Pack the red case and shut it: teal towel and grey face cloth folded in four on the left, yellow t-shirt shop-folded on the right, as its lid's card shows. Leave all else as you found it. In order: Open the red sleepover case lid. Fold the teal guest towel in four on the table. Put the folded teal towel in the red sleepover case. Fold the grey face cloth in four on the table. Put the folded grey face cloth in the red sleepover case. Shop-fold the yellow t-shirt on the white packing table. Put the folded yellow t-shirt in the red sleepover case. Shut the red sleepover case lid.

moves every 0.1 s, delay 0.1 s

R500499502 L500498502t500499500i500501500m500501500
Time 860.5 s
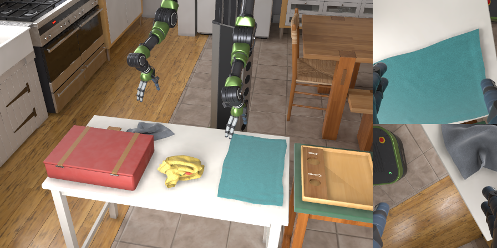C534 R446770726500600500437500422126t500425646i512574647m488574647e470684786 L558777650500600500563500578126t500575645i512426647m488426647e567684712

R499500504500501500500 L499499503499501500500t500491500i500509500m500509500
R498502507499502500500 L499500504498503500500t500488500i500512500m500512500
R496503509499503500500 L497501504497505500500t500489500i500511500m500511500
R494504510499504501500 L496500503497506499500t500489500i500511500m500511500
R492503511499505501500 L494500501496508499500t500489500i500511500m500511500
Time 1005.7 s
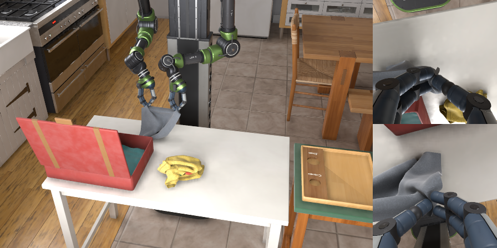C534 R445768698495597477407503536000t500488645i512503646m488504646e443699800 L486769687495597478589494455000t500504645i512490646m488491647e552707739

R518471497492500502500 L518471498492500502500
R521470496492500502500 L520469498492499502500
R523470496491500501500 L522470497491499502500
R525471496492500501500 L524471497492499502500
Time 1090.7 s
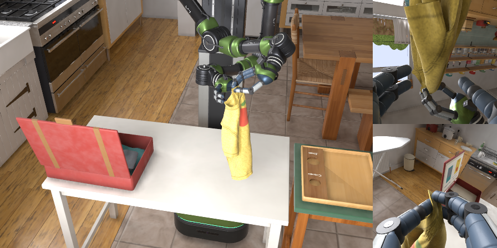C534 R544676568411541480464466587000t500493645i512505647m488507647e531665658 L543701593515497401599500515065t500542645i512459646m488459646e591701690

hold
L500498496
hold
hold
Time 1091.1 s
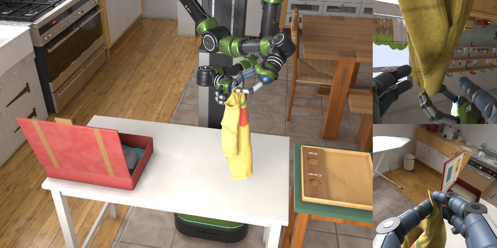C534 R544676568411541480464466587000t500493645i512505647m488507647e531665658 L544699589515497401599500515065t500542645i512459646m488459646e590701689

hold
L500499499t500496500i500504500m500504500
L500498495t500495500i500505500m500505500
L500497491500501500500t500495500i500505500m500505500
L500497487i500502500m500502500
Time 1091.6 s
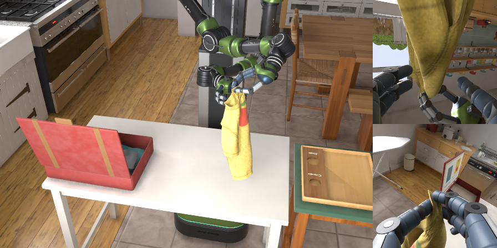C534 R544676568411541480464466587000t500493645i512505647m488507647e531665658 L544699588515497401599500515060t500539645i512462646m488462646e590701689

L500496485500502500500t500487498i500510499m500510499
L500496484t500495500i500504500m500504500
L500496484499502500500t500487497i500511498m500511498
L500496484t500505501i500497501m500497501
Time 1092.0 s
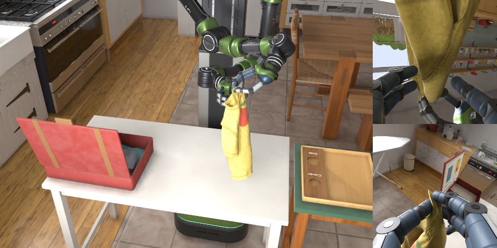C534 R544676568411541480464466587000t500493645i512505647m488507647e531665658 L544698583514497401599500514044t500530644i512469646m488469646e588701688

L501497486
L500497489500501500500i500494501m500494501
L500498493
hold
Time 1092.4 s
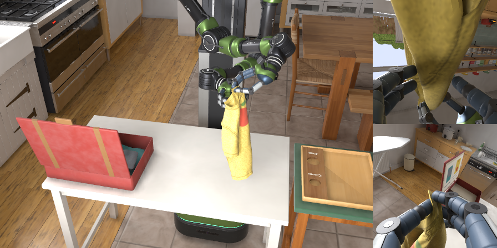C534 R544676568411541480464466587000t500493645i512505647m488507647e531665658 L545698578513496401599500513050t500534645i512467647m488467647e587701687

hold
hold
hold
Lt500495500i500505500m500505500
hold
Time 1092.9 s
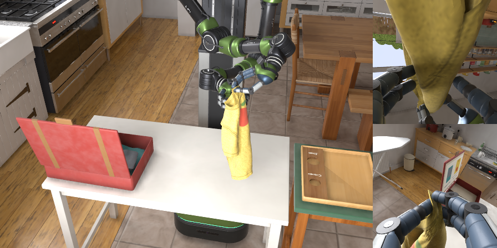C534 R544676568411541480464466587000t500493645i512505647m488507647e531665658 L545697577512496401599500512051t500535645i512466647m488466647e586701686

Lt500495500i500505500m500505500
Lt500495500i500505500m500505500
Lt500495500i500505500m500505500
Lt500495500i500505500m500505500
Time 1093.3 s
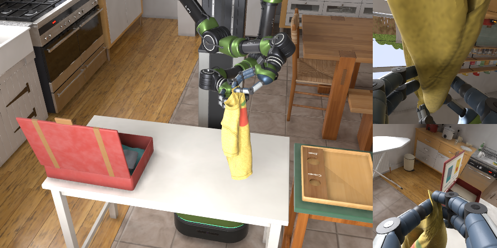C534 R544676568411541480464466587000t500493645i512505647m488507647e531665658 L545697577512496401599500512038t500528645i512472647m488472647e586701686

Lt500495500i500505500m500505500
Lt500495500i500505500m500505500
Lt500495500i500505500m500505500
Lt500495500i500505500m500505500
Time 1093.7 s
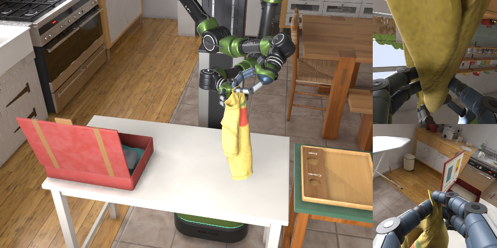C534 R544676568411541480464466587000t500493645i512505647m488507647e531665658 L545697577512496401599500512025t500521645i512479647m488479647e586701686

Lt500495500i500505500m500505500
Lt500495500i500505500m500505500
Lt500495500i500505500m500505500
Lt500495500i500505500m500505500
